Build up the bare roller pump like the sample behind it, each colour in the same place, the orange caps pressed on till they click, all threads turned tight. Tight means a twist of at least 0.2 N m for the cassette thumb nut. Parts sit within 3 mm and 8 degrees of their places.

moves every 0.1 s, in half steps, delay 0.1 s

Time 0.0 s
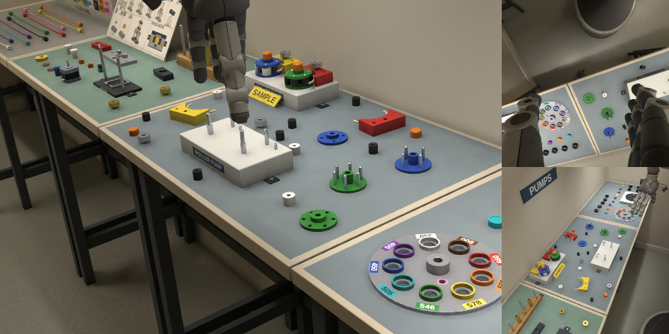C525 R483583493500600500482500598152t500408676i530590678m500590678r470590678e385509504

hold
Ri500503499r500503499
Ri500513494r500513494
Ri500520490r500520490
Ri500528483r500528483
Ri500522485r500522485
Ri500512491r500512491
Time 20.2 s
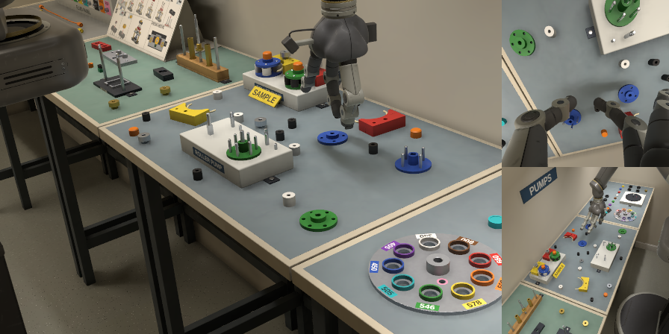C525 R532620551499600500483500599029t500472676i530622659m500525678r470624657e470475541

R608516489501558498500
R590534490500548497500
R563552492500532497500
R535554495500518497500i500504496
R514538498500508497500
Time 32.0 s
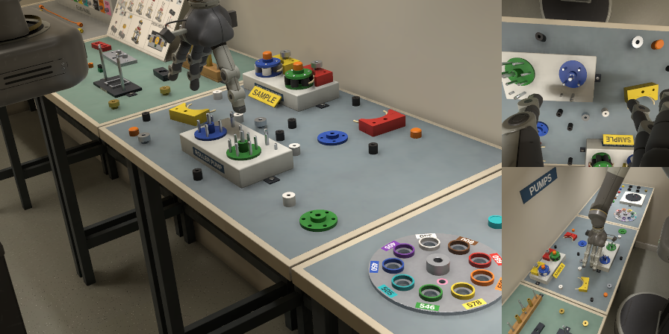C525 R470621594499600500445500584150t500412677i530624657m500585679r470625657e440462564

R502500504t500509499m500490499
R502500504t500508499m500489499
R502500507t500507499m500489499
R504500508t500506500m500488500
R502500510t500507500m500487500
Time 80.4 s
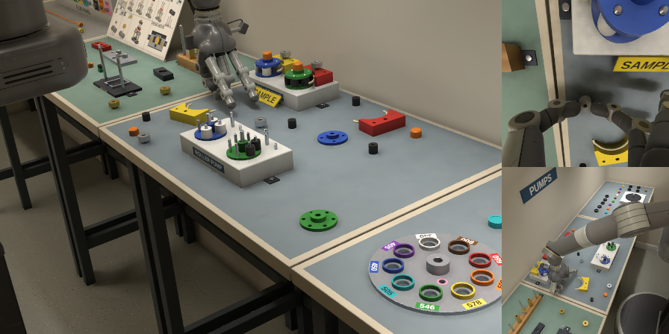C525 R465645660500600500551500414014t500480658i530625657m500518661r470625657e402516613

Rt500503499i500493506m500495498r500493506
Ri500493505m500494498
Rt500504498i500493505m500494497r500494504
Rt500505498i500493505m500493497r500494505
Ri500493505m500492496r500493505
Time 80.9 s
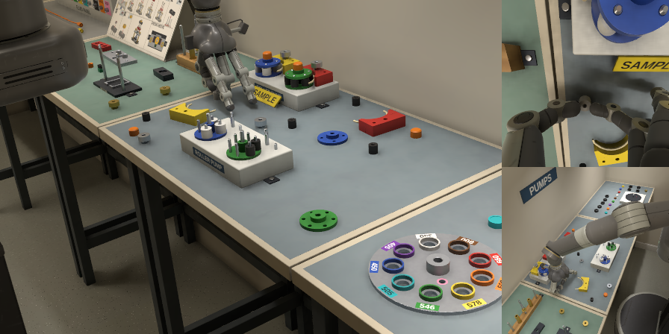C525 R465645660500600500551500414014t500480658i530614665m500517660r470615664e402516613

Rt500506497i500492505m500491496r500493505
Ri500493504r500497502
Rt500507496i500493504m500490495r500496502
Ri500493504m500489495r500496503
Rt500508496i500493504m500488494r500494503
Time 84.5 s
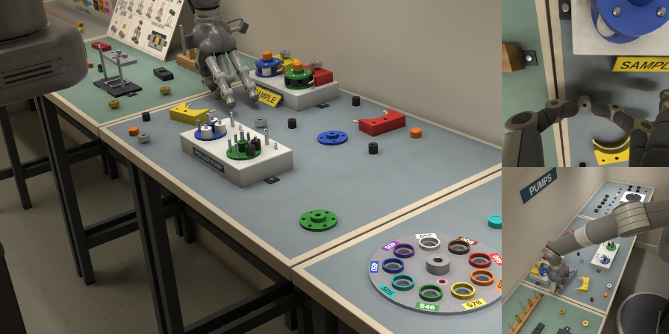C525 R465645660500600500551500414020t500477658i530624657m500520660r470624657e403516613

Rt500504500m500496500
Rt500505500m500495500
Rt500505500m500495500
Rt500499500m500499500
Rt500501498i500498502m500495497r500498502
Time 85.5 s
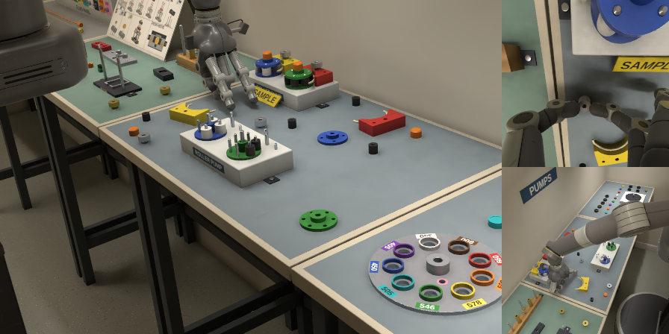C525 R465645660500600500551500414014t500479658i530618663m500516660r470618662e403516613

Ri500495503r500493505
Rt500506497i500494504m500492496r500492505
Ri500493504m500491496r500493505
Rt500507497i500492505m500490496r500492504
Ri500493504m500489495r500493504
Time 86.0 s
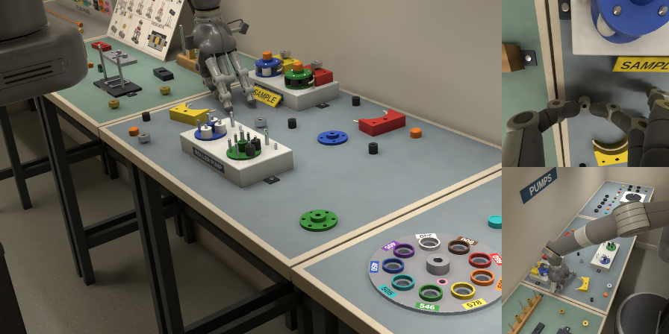C525 R465645660500600500551500414014t500479658i530608669m500516660r470607670e403516613

Rt500508496i500493504m500488494
Ri500494503r500494503
Ri500495502
Ri500496502r500495502
R501492498e490500500
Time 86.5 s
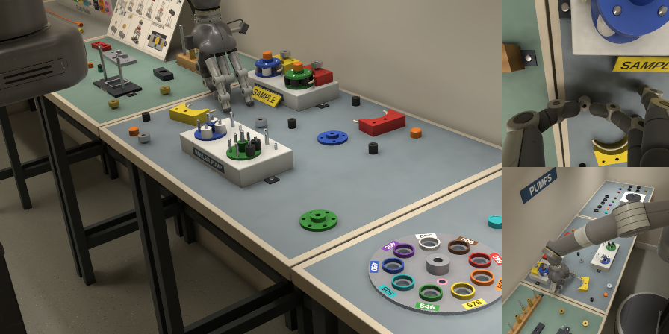C525 R465645660500600500551500414013t500480658i530598675m500516660r470598675e403516613

R499478494e488490498
R498448483500506500500i500498501e486456489
R498420465500512500500e479430481
R496408435500520500500e471414472
R493412407500526500500e465408464
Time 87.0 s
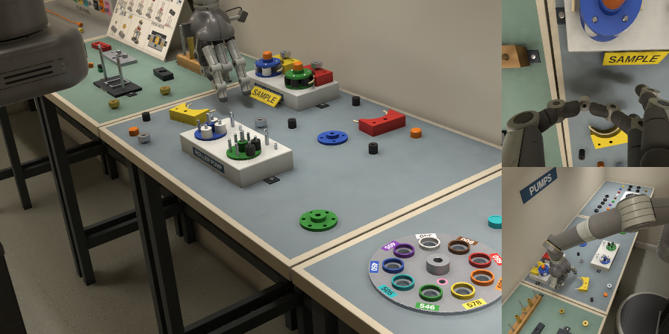C525 R465634656500600500547500412013t500480658i530595676m500516660r470595676e399507610

R492438388499532502500
R491464380499536502500
R492486376497536500500
R491496377497536500500
R492500378497536500500
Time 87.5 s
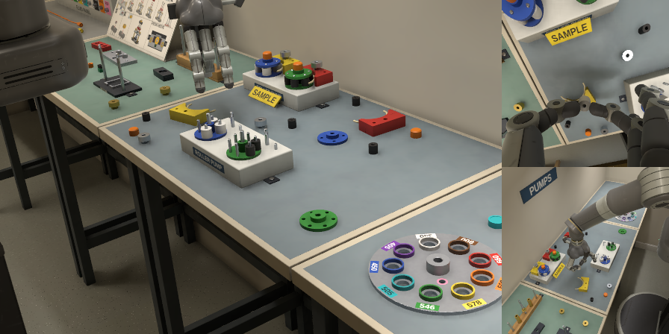C525 R463620626500600501519501402013t500479658i530595676m500516660r470595676e392486601

R492500378497536500500
R492500378497534500500e505478484
R493500387499532502500e511482486
R494504408499528502500e517486491
R495506432497520500500e515494497
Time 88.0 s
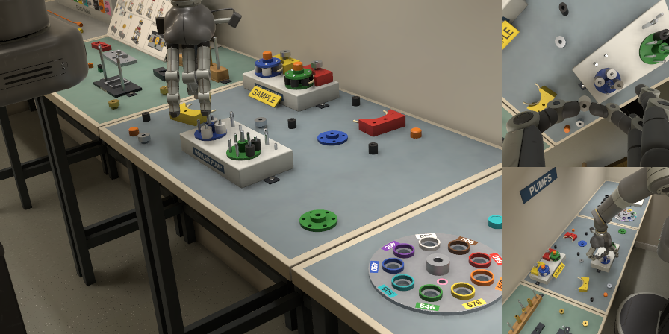C525 R461620593500600501486501401013t500480658i530595676m500516660r470595676e394478595

R497512462497510500500
R497516485498504499500
R499512494
hold
hold
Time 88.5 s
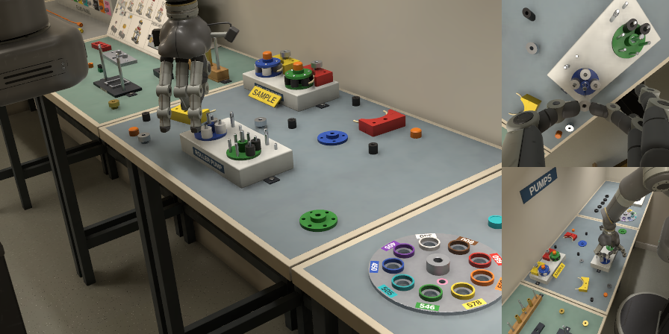C525 R460623583500600500476500403013t500480658i530595676m500516660r470595676e397478596

hold
R500512500
R500522500
R500524500
R500518500
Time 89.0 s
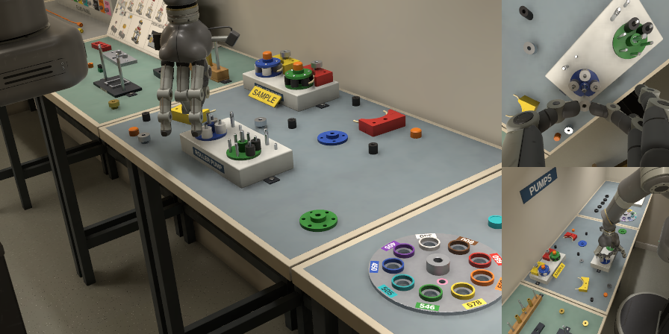C525 R460625583500600500476500403013t500480658i530595676m500516660r470595676e398480597

R501516498
R501518498
R500522500
R500522500
R500518500
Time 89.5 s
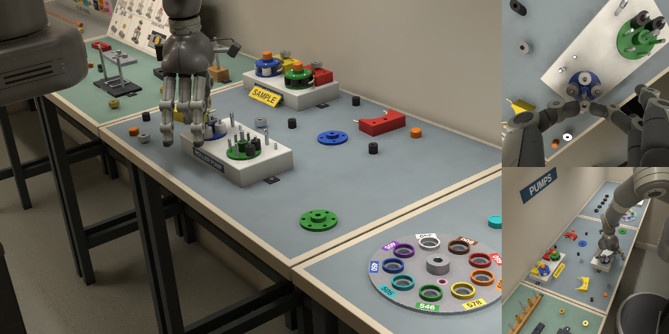C525 R460631583500600500476500403013t500480658i530595676m500516660r470595676e401484600

R500512500
R500506500
hold
hold
Rt500504498m500494498
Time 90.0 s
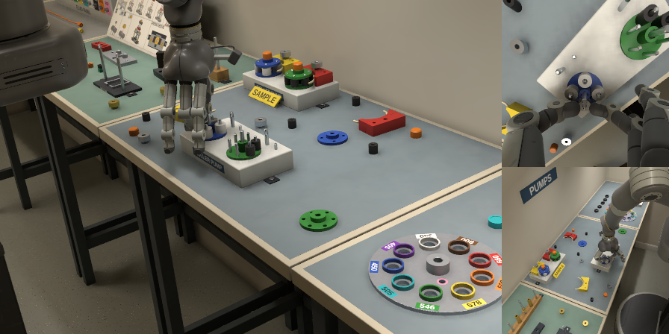C525 R460633583500600500476500403013t500480658i530595676m500516660r470595676e402486601

Rt500499500m500499500
Rt500498500m500501500
Rt500497500m500503500
Rt500496500m500504500
Rt500498500i500505497m500504500r500505498
Ri500517491r500515492
Ri500520488r500517491
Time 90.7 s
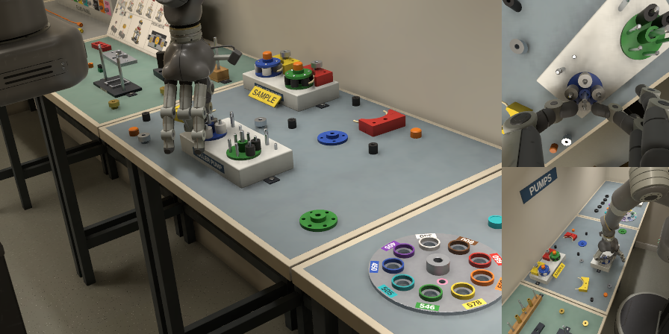C525 R460634583500600500476500403021t500476658i530597675m500520660r470598675e402487601

R500494500i500516490r500516490
R500482500t500501500i500513490r500515489
R510466503i500510492r500512491
R527450511500496500500i500508494r500509493
R552454524500492500500
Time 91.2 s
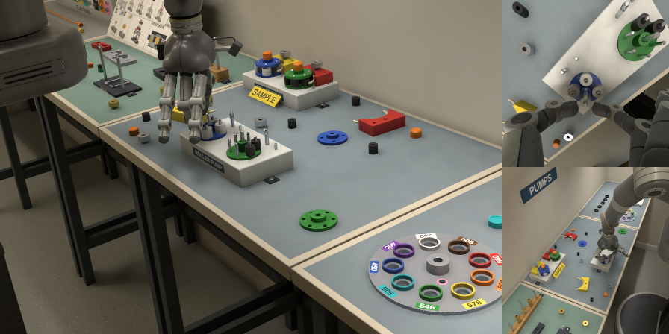C525 R462628584500600500476500403021t500477658i530621660m500521660r470622659e401483599

R582476538499488502500
R606494547499484502500e557536518
R618500554502482501500i500502498e567544518
R618506554503480500500
R612516552501482498500
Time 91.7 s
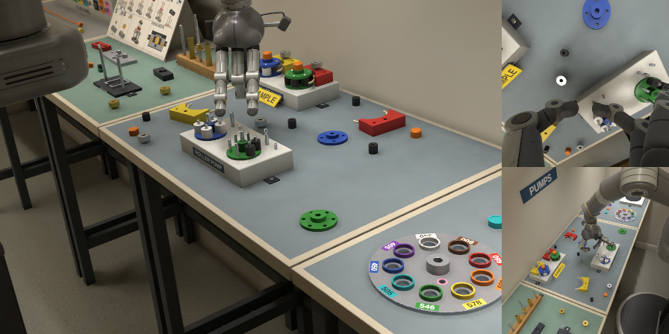C525 R488623596499600500490500400021t500477658i530623659m500521660r470625657e412487600

R596536543501486498500
R571560533501488498500
R541562520
R517544508
R503522502
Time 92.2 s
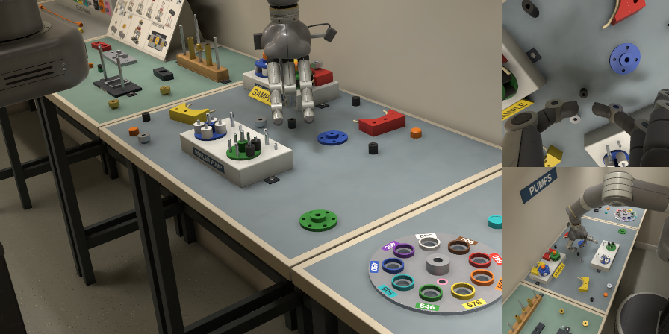C525 R508635605499600499501499400021t500477658i530623659m500521660r470625657e430504604

hold
hold
R500500500500498500500
hold
hold
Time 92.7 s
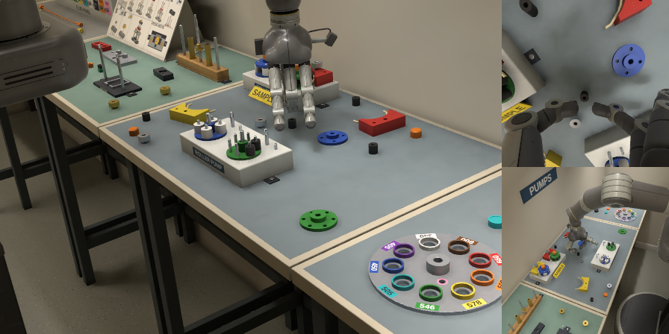C525 R508637605500600500501500400021t500477658i530623659m500521660r470625657e431506604

R497512500
R497526500
R499530502
R499528502
R500522500
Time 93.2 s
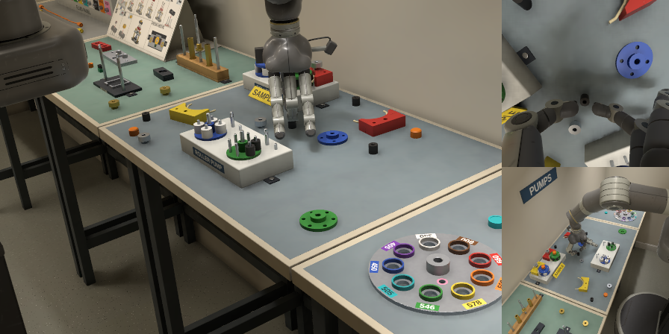C525 R507642606500600500502500400021t500477658i530623659m500521660r470625657e432508604

R500516500
R500506500
hold
hold
Rt500504500i500502498m500496500
Rt500505500m500495500
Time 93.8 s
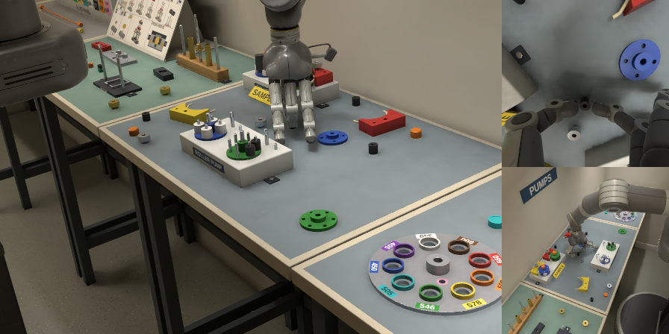C525 R507645606500600500501500400021t500477658i530623659m500521660r470625657e433511605

Rm500495500
Rt500504500m500495500
Rt500503500m500495500
Rt500500499i500502498m500496498r500499500
Rt500501498i500499500m500495497r500497503
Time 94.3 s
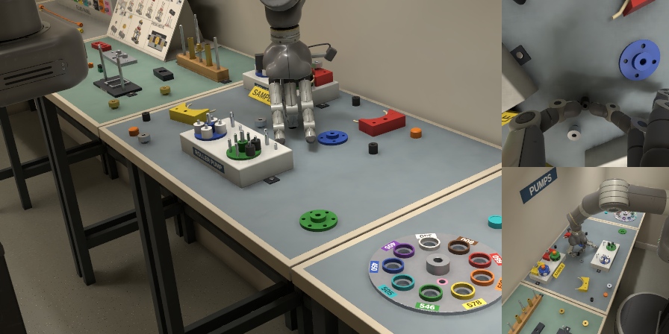C525 R507645606500600500501500400011t500481658i530622660m500516661r470625657e433511605

Rt500503498i500498502m500494497r500496503
Ri500498501r500497502
Rr500498502
Rt500504498i500499500m500495498r500493505
R500500500t500505498i500501499m500494497r500492506
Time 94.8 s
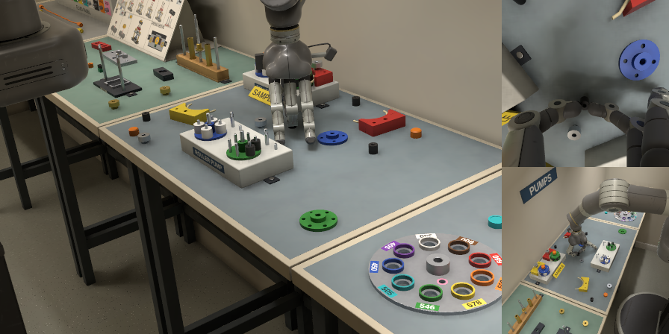C525 R507645606500600500501500400010t500481658i530615665m500514660r470619662e433511605

R500492500i500501499m500493497r500494504
R498478496i500502499m500492497r500493504
R491448483t500506497i500501499m500491496r500494504e482458493
R479420465500498500500i500501499m500490495r500492505e470432486
R463406440500496500500t500508496i500499501m500489495r500492505e464410474
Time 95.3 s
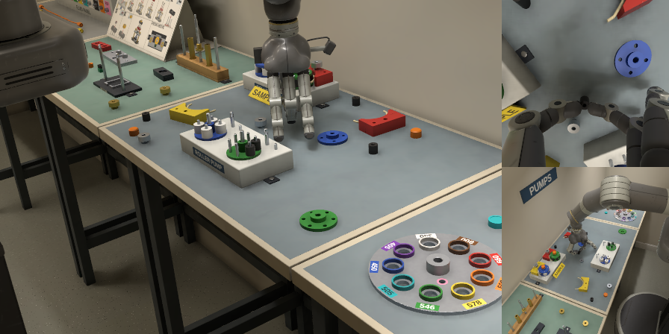C525 R506639604500600500502500400009t500482658i530612668m500514660r470608669e431506604

R448410418i500495503m500489494e463400463
R441428401499496502500i500494504m500488494r500495503e468406457
R436452395499496502500e477422456
R434478393499494502500i500495503r500497501e488438457
R434494393e503450458
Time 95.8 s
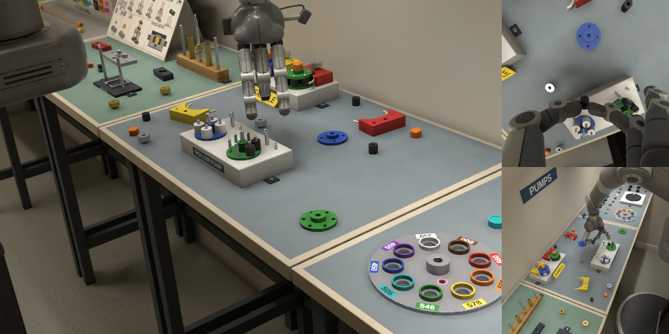C525 R493618581501600501505501400009t500482658i530607671m500514660r470600674e422481594

R441500401499496502500r500498501e510460462
R448502415499496502500i500497501r500497501
R463510440
R479520465i500497501
R491524485i500495502
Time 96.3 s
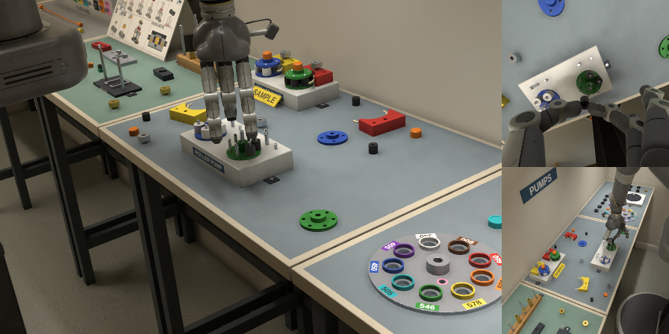C525 R478618557500600501509501400009t500482658i530601673m500514660r470595676e425470583

R498522496
R500514500i500495502
R500506500500498500500
hold
hold
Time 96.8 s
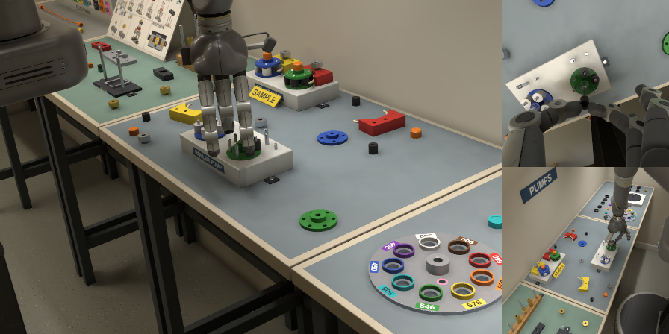C525 R477623555500600500509500400009t500482658i530595676m500514660r470595676e429472584

R500510500
R499518502
R499518502
R500516500
R498514499
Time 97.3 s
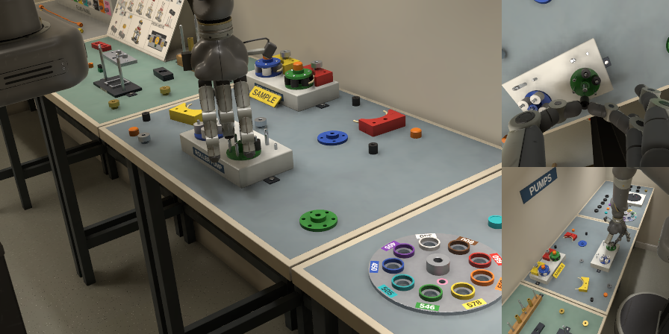C525 R477626556500600500510500400009t500482658i530595676m500514660r470595676e431474585

R500514500
R500516500
R500518500
R500516500
R500510500
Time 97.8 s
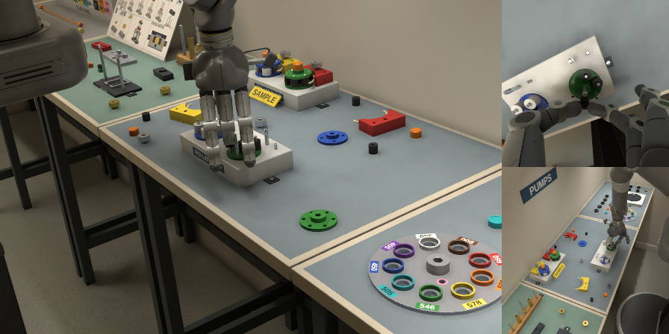C525 R476630556500600500510500400009t500482658i530595676m500514660r470595676e434478587

R500504500
hold
hold
Rt500504498m500494497
Rt500500499m500499500
Rt500498500m500502500
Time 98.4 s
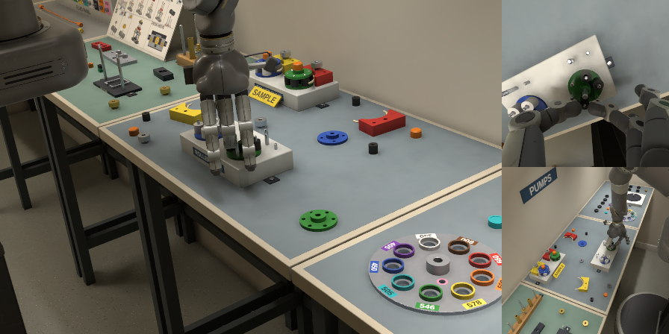C525 R477632556500600500510500400009t500482658i530595676m500514660r470595676e435479587

Rt500497500m500503500
Rt500496500i500502499m500506500r500502499
Rt500498500i500515492m500504500r500515492
Ri500517491r500517491
Ri500516490r500516490
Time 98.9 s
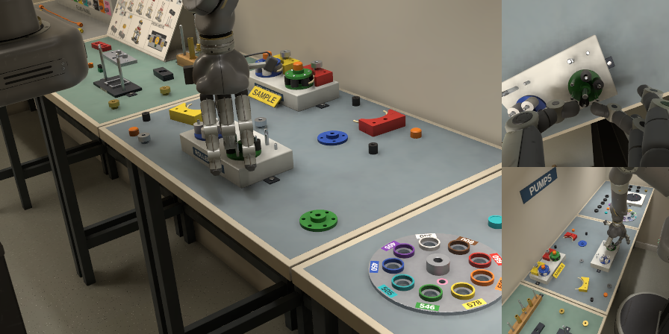C525 R477632556500600500510500400017t500479658i530603672m500519661r470602672e435479587

R500494500t500499500i500515490m500502500r500515489
R501482498i500513491r500513490
R513478500t500499500i500510492r500509494
R533482503r500505496
R564490510i500503497r500502498
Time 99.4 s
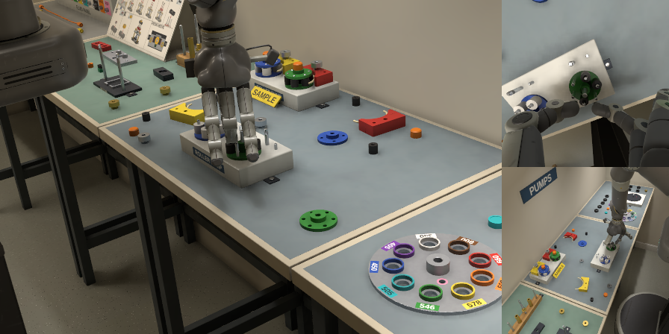C525 R478628556500600500510500400019t500478658i530622660m500521661r470623658e433477586

R597496513i500505496
R618500515
R628500516i500503497r500501499
R631500518e556560507
R631500518
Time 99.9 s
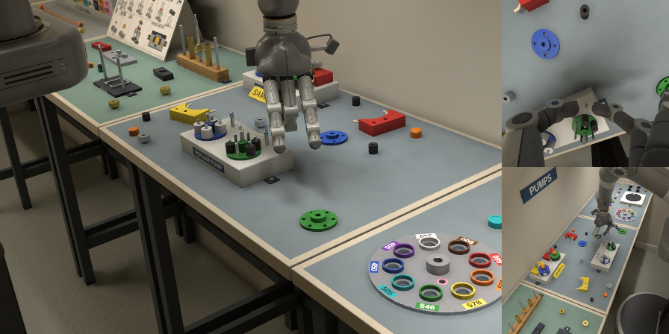C525 R508627560499600500509500400020t500478658i530625657m500521661r470624657e444486587

R629502518
R627502517
R607516514
R578538511
R547546509
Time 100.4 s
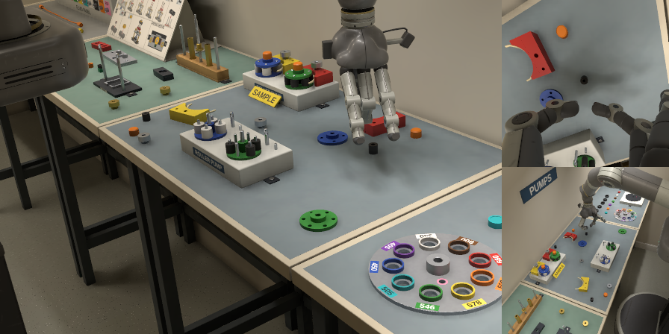C525 R540630564499600500510500400020t500478658i530625657m500521661r470624657e460503585

R519538505
R504524501
hold
hold
hold
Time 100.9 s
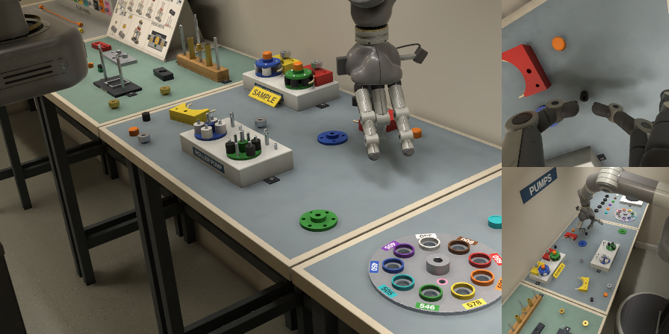C525 R545637565500600500510500400020t500478658i530625657m500521661r470624657e466512583

R500512503
R502524504
R502530501
R502528501
R500522500
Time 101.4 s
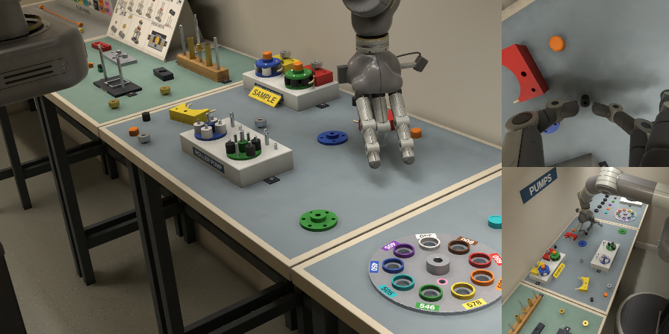C525 R545642566500600500510500400020t500478658i530625657m500521661r470624657e467515583

R500514500
R500506500
hold
hold
Rt500504500m500495499
Rt500505500m500494499
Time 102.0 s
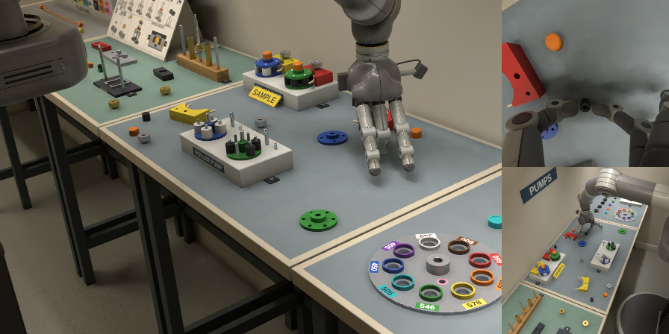C525 R545645566500600500510500400020t500478658i530625657m500521661r470624657e468517583

hold
Rt500504500m500495500
Rt500499499m500499499
Rt500501498i500496503m500495497r500497503
Ri500493506r500496504
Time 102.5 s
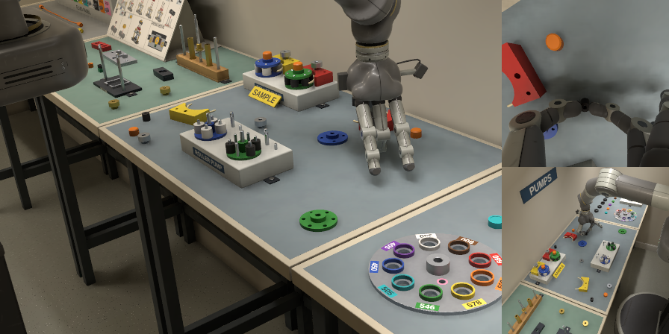C525 R545645566500600500510500400011t500481658i530625657m500516660r470624657e468517583

Rt500503499i500493506r500495505
Rt500504499i500494505m500495499r500492506
Rt500504498i500492506m500494498r500493506
Rt500505498i500492506r500494504
R500500500i500492505m500492497r500493505
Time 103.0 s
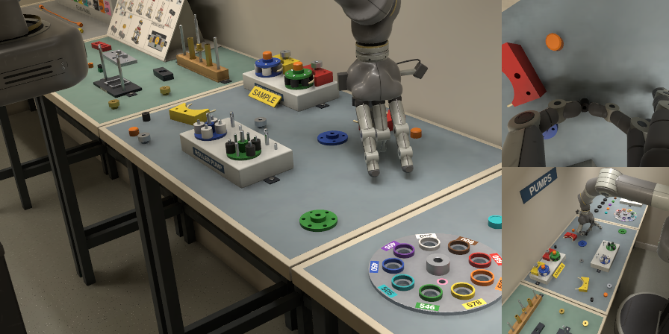C525 R545645566500600500510500400010t500481658i530616664m500515659r470616664e468517583

R498492499t500506497i500493504m500491496r500495503
R496478499i500494504r500493504
R483448496500492500500t500508496i500492504m500490495r500493504e477460510
R462420493500482500500i500492504m500489495r500492505e463426508
R430408485500468500500i500494503r500492505
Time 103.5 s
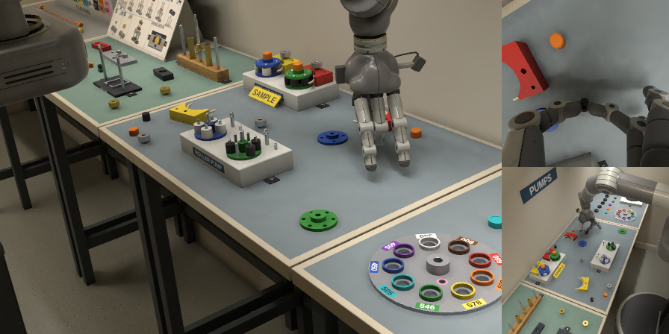C525 R543639565500600500512500401010t500481658i530605671m500515660r470607670e465512584

R405412478499456502500i500495503m500488494r500492504
R388438474499448502500
R380466473499444502500
R378486474499442502500i500497501r500497501
R377496471498442503500
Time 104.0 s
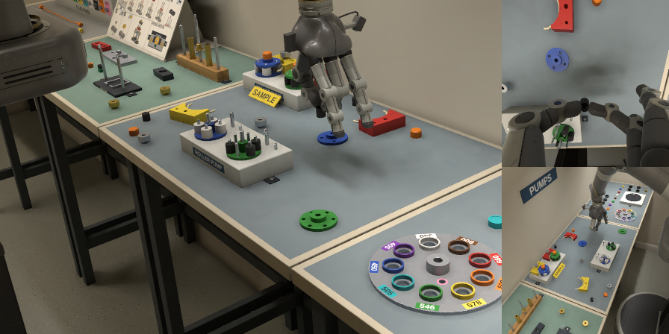C525 R518620560501600501551500414010t500481658i530597676m500515660r470597675e450482580

R378500474498444503500
R385502474499448502500e468444457
R405504478500456503500e480458461
R428506484500466503500
R461510492499482502500
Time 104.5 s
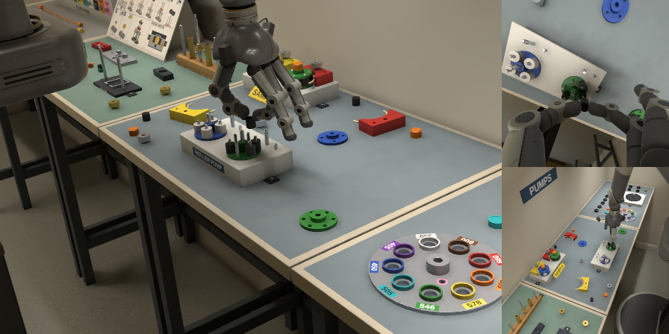C525 R486620552501600500586499450010t500481658i530594676m500515660r470595676e441465567

R484516495499494502500
R496514499
hold
R500500500
R498500499500498500500
